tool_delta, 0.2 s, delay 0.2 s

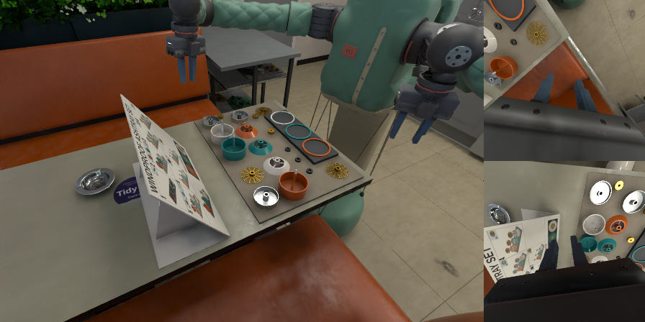R -171 330 750, -9 99 -9, 69 13 71, 25. L 418 366 497, 0 100 0, 91 0 -41, 41. Base. Camera 1351, 1 68 74, 100 -1 0

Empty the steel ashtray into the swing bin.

R569418512508498488500 L500500500 B500500500
